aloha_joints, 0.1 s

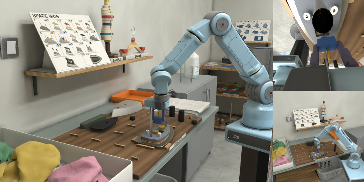R joints 26 36 -6 104 -17 54 -60, 470 -265 114, -14 -4 -99, 29 -96 -1, 43. Torso joints 527. Base. Camera 1424 517 513, -69 -69 -22, -70 71 0
[0.455, 0.625, -0.110, 1.815, -0.300, 0.937, -1.055, 0.60, 0.527, 0.000, 0.000, 0.000]

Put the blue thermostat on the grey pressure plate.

[0.447, 0.664, -0.106, 1.832, -0.265, 0.872, -1.003, 0.52, 0.527, 0.000, 0.000, 0.000]
